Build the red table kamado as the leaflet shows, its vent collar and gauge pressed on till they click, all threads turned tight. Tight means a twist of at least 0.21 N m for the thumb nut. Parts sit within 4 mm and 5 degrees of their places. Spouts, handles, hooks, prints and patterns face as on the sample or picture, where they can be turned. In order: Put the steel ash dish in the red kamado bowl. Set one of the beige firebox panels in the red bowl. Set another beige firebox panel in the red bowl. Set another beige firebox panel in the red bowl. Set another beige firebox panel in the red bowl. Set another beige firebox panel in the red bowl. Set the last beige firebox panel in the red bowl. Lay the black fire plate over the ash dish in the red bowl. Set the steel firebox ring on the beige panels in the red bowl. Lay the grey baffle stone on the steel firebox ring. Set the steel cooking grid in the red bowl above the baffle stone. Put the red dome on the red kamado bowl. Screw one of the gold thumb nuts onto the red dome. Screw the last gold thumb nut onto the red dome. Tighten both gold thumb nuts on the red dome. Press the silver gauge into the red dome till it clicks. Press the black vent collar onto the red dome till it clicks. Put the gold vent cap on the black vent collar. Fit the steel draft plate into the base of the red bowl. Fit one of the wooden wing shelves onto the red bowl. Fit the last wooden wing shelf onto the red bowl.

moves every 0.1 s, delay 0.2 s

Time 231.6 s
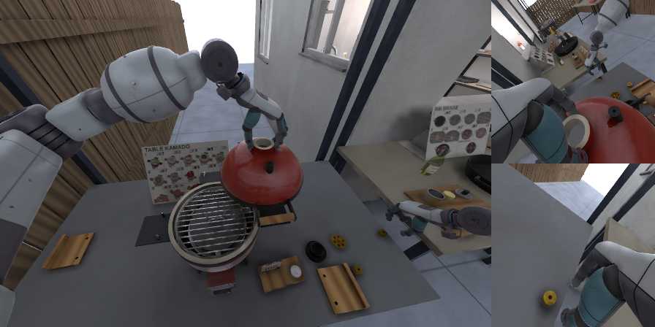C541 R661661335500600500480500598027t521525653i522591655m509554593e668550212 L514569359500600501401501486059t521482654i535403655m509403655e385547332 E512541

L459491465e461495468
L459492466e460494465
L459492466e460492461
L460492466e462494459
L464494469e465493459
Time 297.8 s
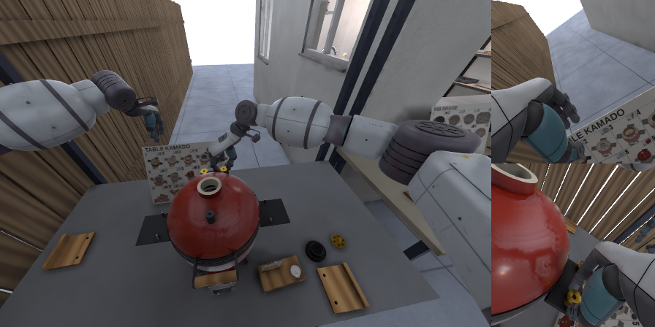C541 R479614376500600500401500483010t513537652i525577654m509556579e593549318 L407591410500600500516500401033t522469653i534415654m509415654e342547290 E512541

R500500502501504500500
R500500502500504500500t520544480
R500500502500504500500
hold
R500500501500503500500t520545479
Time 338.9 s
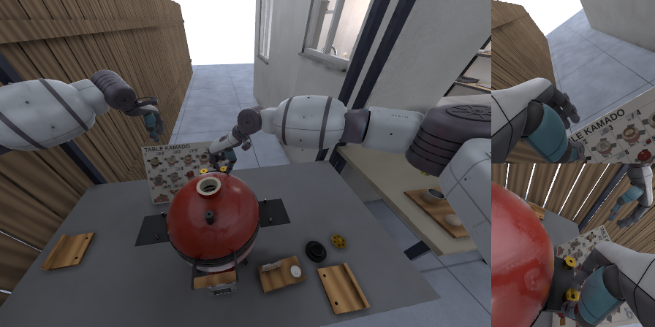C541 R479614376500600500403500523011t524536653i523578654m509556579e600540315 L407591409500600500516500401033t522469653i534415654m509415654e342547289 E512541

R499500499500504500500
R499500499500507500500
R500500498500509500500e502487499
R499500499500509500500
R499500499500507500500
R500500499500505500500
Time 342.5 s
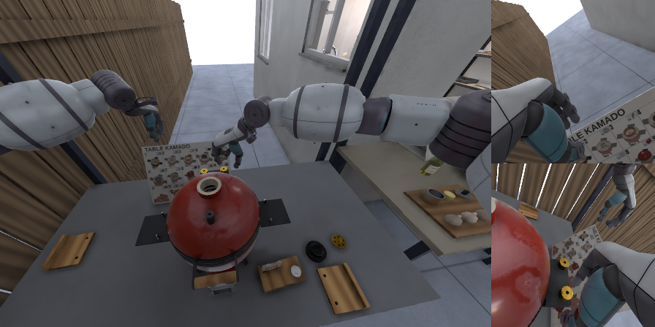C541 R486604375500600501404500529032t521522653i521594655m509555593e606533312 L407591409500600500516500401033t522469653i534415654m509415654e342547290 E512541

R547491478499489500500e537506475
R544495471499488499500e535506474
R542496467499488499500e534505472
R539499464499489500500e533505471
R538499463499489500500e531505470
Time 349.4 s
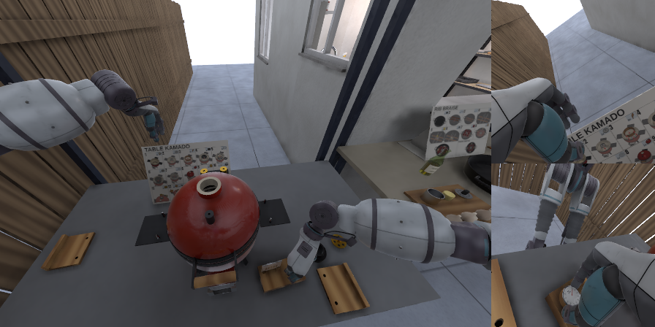C541 R546669298500600500427500432018t521531653i522585655m509554585e649570264 L407591409500600500516500401033t522469653i534415654m509415654e342547290 E512541

R500484500
R499477500m500501497
R497473501
R492469501e500486506
R486466501m500501499e497485511
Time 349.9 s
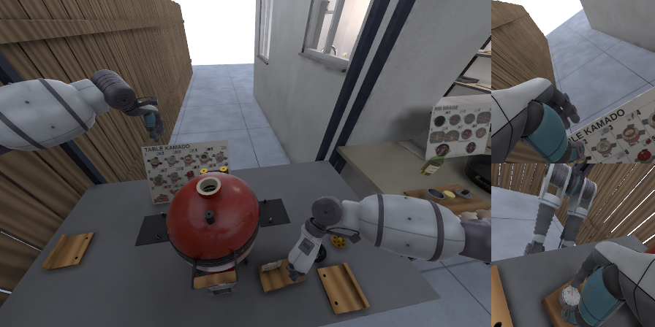C541 R546661298500600501427500432018t521531653i522585655m509555580e650568263 L407591409500600500516500401033t522469653i534415654m509415654e342547290 E512541

R479461503499501500500e494485515
R474456503
R472453503500501500500
R471453503500501500500e489483521
R471453504e487480523
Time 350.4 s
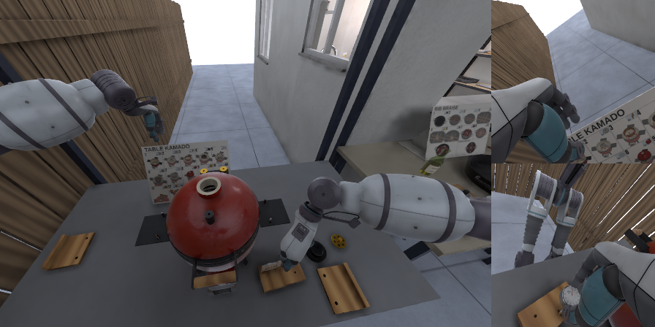C541 R536640299500600500426500432019t521531653i522585655m509556579e649560269 L407591409500600500516500401033t522469653i534415654m509415654e342547290 E512541

R471453503499501500500e486480523
R472453503499502500500e486480522
R472453504e485479522
R472453503500501501500e482478522
R471453503500501501500e482477521
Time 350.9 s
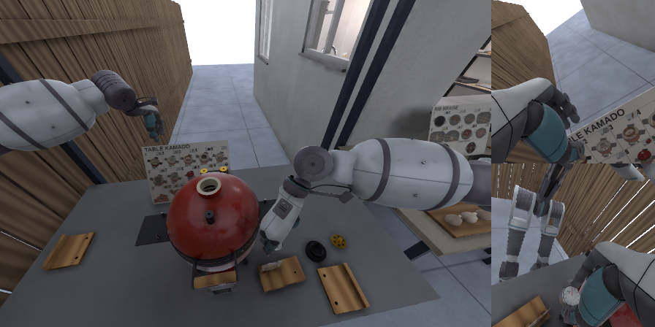C541 R521614301501600500425501434019t521531653i522585655m509556579e642549281 L406591409500600500516500401033t522469653i534415654m509415654e342547290 E512541

R471454503e480477521
R470454504500501500500e477476522
R467456504500502500500e475476522
R465458504e471476523
R461462504500501501500e469476523
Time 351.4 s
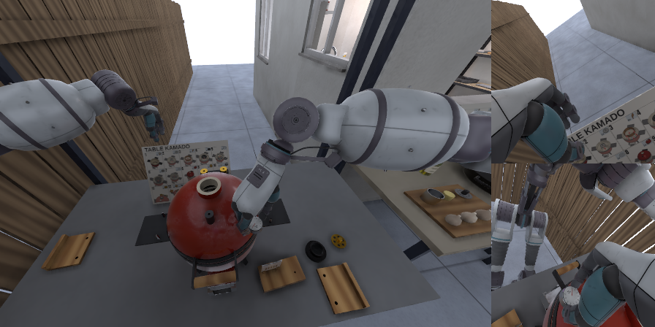C541 R505589304501600500423501436019t521531653i522585655m509556579e631536294 L407591409500600500516500401033t522469653i534415654m509415654e342547290 E512541

R458468505e464480524
R457477505500501501500e462484523
R459487505e465489520
R474501503500501501500
R490510502
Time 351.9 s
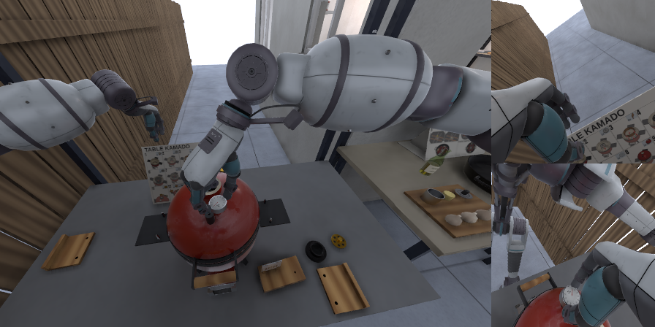C541 R483572306501600500422501437019t521531653i522585655m509556579e613524307 L407591409500600500516500401033t522469653i534415654m509415654e342547290 E512541

R500511500
hold
R501500500500500500500
hold
R499501500
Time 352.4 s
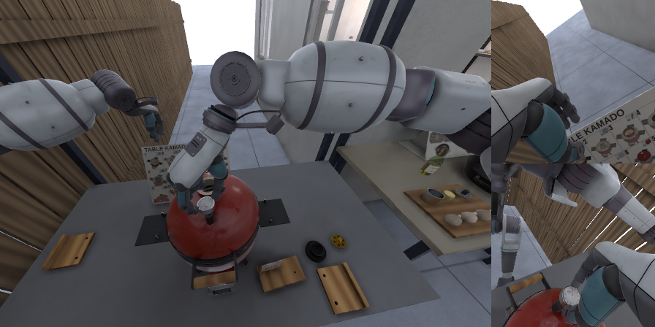C541 R478575307500600500422500438019t521531653i522585655m509556579e606525311 L406591409500600500516500401033t522469653i534415654m509415654e342547290 E512541

R499503500500501500500
R500504501500502500500
R501505501500503500500
R500505500
R500506500
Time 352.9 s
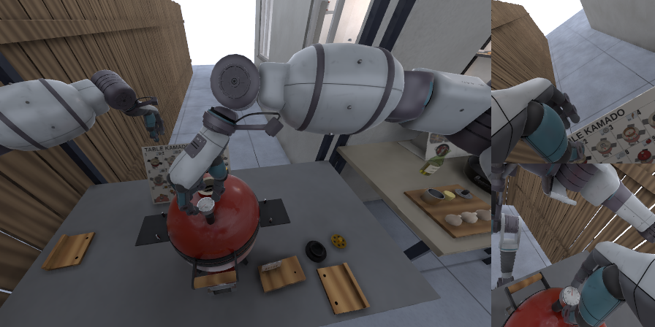C541 R478576307501600500421500439019t521531653i522585655m509556579e607525311 L407591409500600500516500401033t522469653i534415654m509415654e342547290 E512541

R499506500
R500505500
R500505500
R500506500
R500505500e501499500
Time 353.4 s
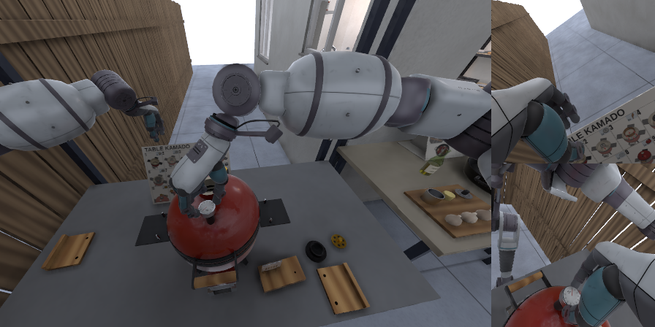C541 R478579307501600500420500440019t521531653i522585655m509556579e607527311 L407591409500600500516500401033t522469653i534415654m509415654e342547290 E512541

R500505500
R500505500
R500505500t503515497
R501505500
hold
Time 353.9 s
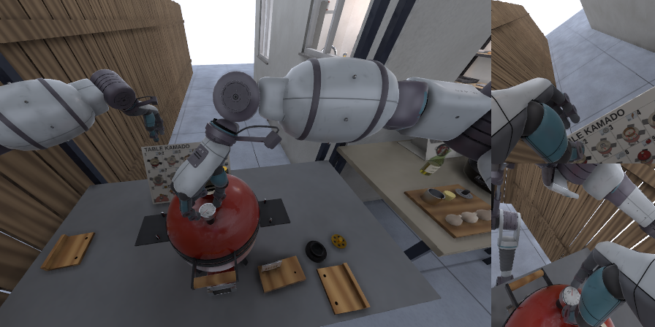C541 R478582307501600500420500440019t521531653i522585655m509556579e607528311 L406591409500600500516500401033t522469653i534415654m509415654e342547290 E512541

R500500500
hold
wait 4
R500503500
R500506500t502522494i503479494
R500508500t502525493i504476492
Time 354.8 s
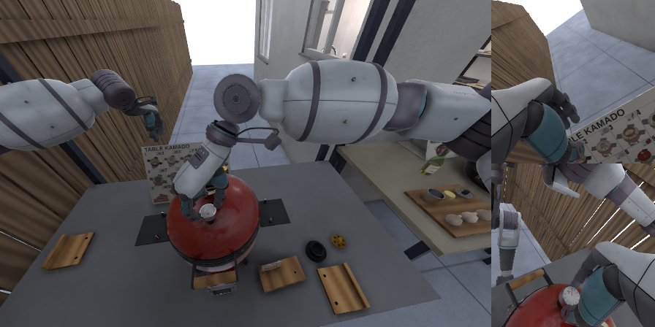C541 R478582307500600500420500440019t522531653i523585655m509556579e607528311 L406591409500600500516500401033t522469653i534415654m509415654e342547290 E512541

R500509500
R500509500i504476493
R500509500500500500500t502525493
hold
hold
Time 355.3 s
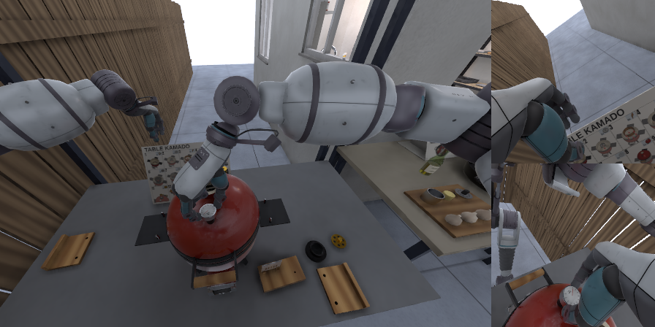C541 R478583307500600500420500440018t522531653i523584654m509556579e607529311 L406591409500600500516500401033t522469653i534415654m509415654e342547290 E512541

R500511501t503533489i505468489
R500513501t504535488i506466488
R500515501t504535488
R500515500
hold
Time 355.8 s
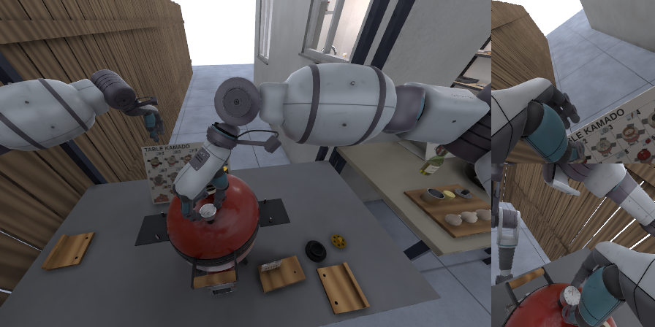C541 R478583308500600500420500441018t521532652i524584654m509556579e607529311 L406591409500600500516500401033t522469653i534415654m509415654e342547290 E512541

R500514500
hold
hold
R500509500
R500505500
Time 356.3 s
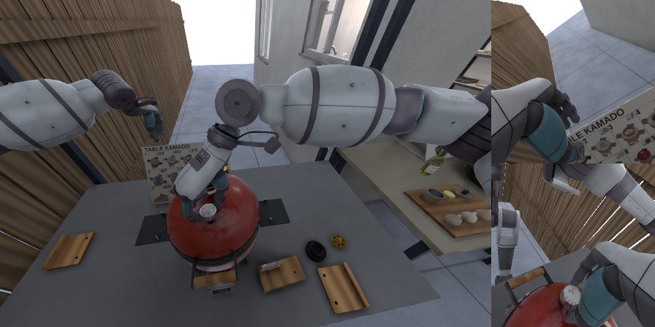C541 R478584308500600500419500441018t520532652i526584654m509556579e608530311 L406591409500600500516500401033t522469653i534415654m509415654e342547290 E512541

R500502500
R500499499
R500499499
hold
hold
R500499500
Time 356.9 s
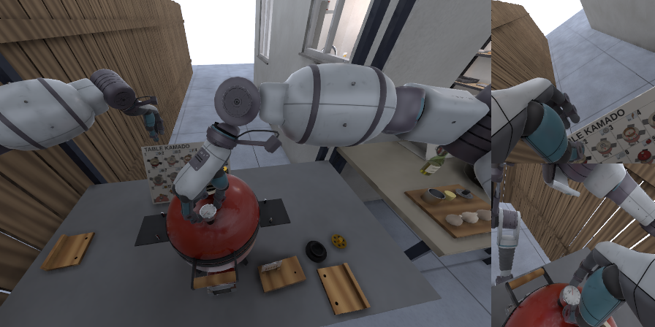C541 R478583307500600500420500441018t520532653i526584655m509556579e608530310 L406590409500600500516500401033t522469653i534415654m509415654e342547289 E512541

Rt504527492i502473491
Rt501509498i500491498
Rt500499500i500501500
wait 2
Rt501500500i500500499
Rt500498500i500502500
Rt500492500i498507500m500499504
Rt501490500i497510500m500500507
Rt502494500i497506500m500500507
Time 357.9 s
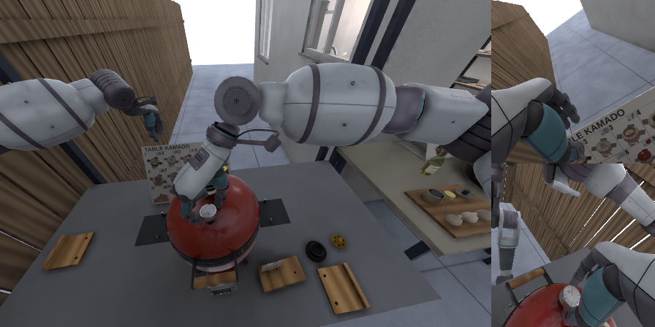C541 R478583307500600500420500440023t520528653i526588655m509556579e608530311 L406590409500600500516500401033t522469653i534415654m509415654e342547289 E512541

Ri498501500m500500507
Rt501501500m500499506
Ri499499500m500499505
hold
Rm500500502
